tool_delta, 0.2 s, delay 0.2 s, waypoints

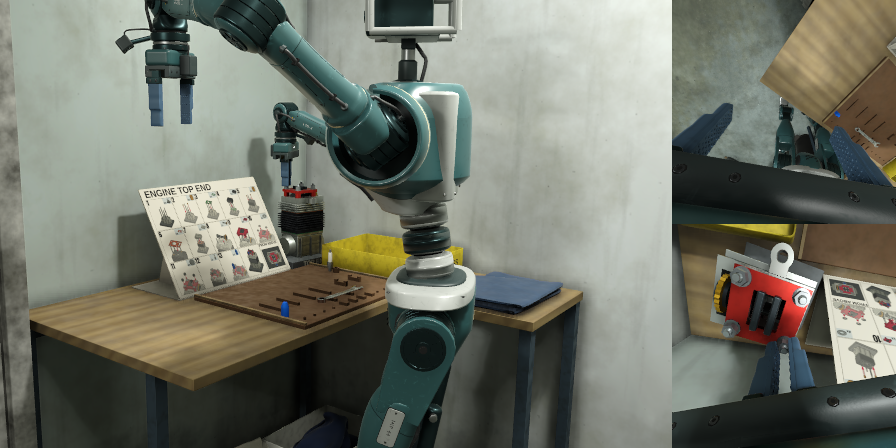R -147 262 2162, 1 100 1, -25 1 -97, 12. L -300 47 1326, 0 100 0, 23 0 97, 110. Base. Camera 1330, 0 18 98, 100 -2 0

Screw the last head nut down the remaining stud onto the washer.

R500501499500499501512 L500500500 B500500500
